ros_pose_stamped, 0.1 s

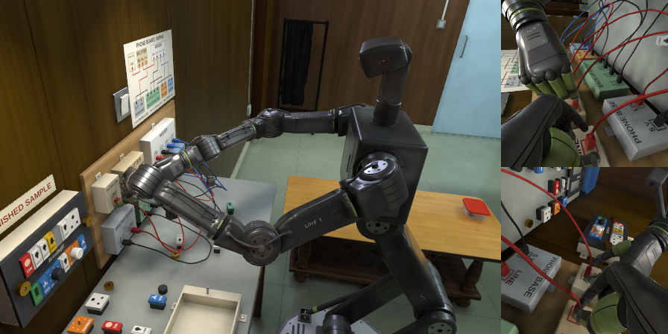R 691 134 238, 93 2 -38, -1 100 2, 0, tips 15 38 124, 16 53 125, 6 45 63, -10 42 56, -22 42 51. L 707 224 237, 75 -4 -66, 4 100 -1, 19, tips 16 -23 124, 15 -70 126, 6 -43 74, -10 -40 66, -21 -39 59. Base. Camera 241 997 794, 13 -88 -46, -98 -17 5
right_pose: {position: {x: 0.6911, y: 0.1342, z: 0.2384}, orientation: {x: -0.002, y: 0.830, z: 0.011, w: 0.557}}
right_gripper: {position: 0.0000}
right_thumb: {thumb_x: 0.0149, thumb_y: 0.0384, thumb_z: 0.1241}
right_index: {index_x: 0.0165, index_y: 0.0526, index_z: 0.1252}
right_middle: {middle_x: 0.0062, middle_y: 0.0453, middle_z: 0.0631}
right_ring: {ring_x: -0.0102, ring_y: 0.0425, ring_z: 0.0560}
right_little: {little_x: -0.0218, little_y: 0.0418, little_z: 0.0510}
left_pose: {position: {x: 0.7067, y: 0.2237, z: 0.2370}, orientation: {x: 0.014, y: 0.911, z: -0.014, w: 0.413}}
left_gripper: {position: 0.0191}
left_thumb: {thumb_x: 0.0156, thumb_y: -0.0227, thumb_z: 0.1243}
left_index: {index_x: 0.0154, index_y: -0.0704, index_z: 0.1256}
left_middle: {middle_x: 0.0061, middle_y: -0.0434, middle_z: 0.0739}
left_ring: {ring_x: -0.0101, ring_y: -0.0400, ring_z: 0.0659}
left_little: {little_x: -0.0215, little_y: -0.0392, little_z: 0.0593}
base: {forward: 0.0000, left: 0.0000, turn_left: 0.000}

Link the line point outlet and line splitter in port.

right_pose: {position: {x: 0.7043, y: 0.1258, z: 0.2361}, orientation: {x: 0.003, y: 0.829, z: 0.005, w: 0.559}}
right_thumb: {thumb_x: 0.0168, thumb_y: 0.0518, thumb_z: 0.1196}
right_index: {index_x: 0.0187, index_y: 0.0388, index_z: 0.1194}
right_middle: {middle_x: 0.0062, middle_y: 0.0453, middle_z: 0.0630}
right_ring: {ring_x: -0.0106, ring_y: 0.0420, ring_z: 0.0562}
right_little: {little_x: -0.0211, little_y: 0.0410, little_z: 0.0516}
left_pose: {position: {x: 0.7081, y: 0.2235, z: 0.2361}, orientation: {x: 0.015, y: 0.911, z: -0.014, w: 0.412}}
left_gripper: {position: 0.0188}
left_thumb: {thumb_x: 0.0153, thumb_y: -0.0227, thumb_z: 0.1242}
left_index: {index_x: 0.0153, index_y: -0.0700, index_z: 0.1256}
left_middle: {middle_x: 0.0057, middle_y: -0.0440, middle_z: 0.0732}
left_ring: {ring_x: -0.0102, ring_y: -0.0407, ring_z: 0.0653}
left_little: {little_x: -0.0209, little_y: -0.0385, little_z: 0.0588}
base: {forward: 0.0001, left: 0.0000, turn_left: 0.000}
